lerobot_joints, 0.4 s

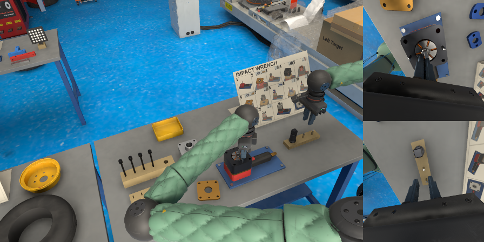R joints 78 60 -85 133 -99 90 -7, 564 -231 134, 0 0 -100, 98 -19 0, 24. L joints 70 45 -77 128 77 -97 129, 585 119 120, 0 0 -100, 75 -66 0, 2. Torso joints 661. Camera 3 675 1035, 66 -33 -67, -52 -85 -9
{"right_j1.pos": 78.4, "right_j2.pos": 60.3, "right_j3.pos": -85.4, "right_j4.pos": 132.5, "right_j5.pos": -98.6, "right_j6.pos": 89.7, "right_j7.pos": -7.0, "right_grip.pos": 21, "left_j1.pos": 69.6, "left_j2.pos": 45.4, "left_j3.pos": -76.8, "left_j4.pos": 127.8, "left_j5.pos": 77.3, "left_j6.pos": -97.1, "left_j7.pos": 128.8, "left_grip.pos": 2, "t1.pos": 660.9}

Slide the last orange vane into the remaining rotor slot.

{"right_j1.pos": 78.4, "right_j2.pos": 60.2, "right_j3.pos": -85.4, "right_j4.pos": 132.5, "right_j5.pos": -98.6, "right_j6.pos": 89.7, "right_j7.pos": -7.0, "right_grip.pos": 21, "left_j1.pos": 69.6, "left_j2.pos": 45.4, "left_j3.pos": -76.9, "left_j4.pos": 127.7, "left_j5.pos": 77.4, "left_j6.pos": -97.1, "left_j7.pos": 128.7, "left_grip.pos": 17, "t1.pos": 660.9}
